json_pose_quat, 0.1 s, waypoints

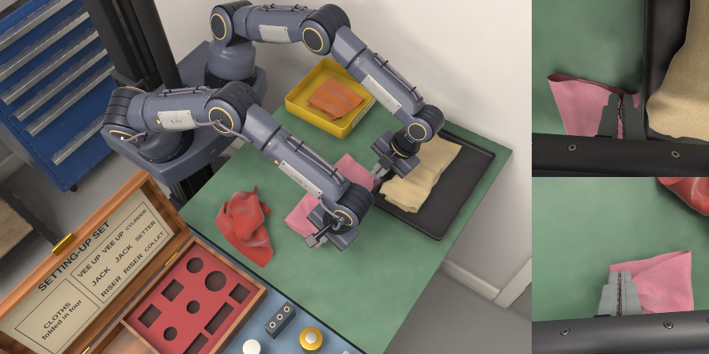R 582 -127 25, -31 -7 -95, -95 11 31, 2. L 593 112 24, -33 -22 -92, 94 -16 -30, 5. Camera 889 -548 1091, -41 38 -83, 78 62 -10
{"right": {"position": [0.582, -0.127, 0.025], "rotation": [0.143, 0.663, -0.731, -0.079], "gripper": 0.002}, "left": {"position": [0.593, 0.112, 0.024], "rotation": [0.026, -0.734, -0.648, 0.201], "gripper": 0.005}}

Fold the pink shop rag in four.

{"right": {"rotation": [0.141, 0.662, -0.732, -0.079], "gripper": 0.009}, "left": {"rotation": [0.026, -0.733, -0.650, 0.197], "gripper": 0.007}}
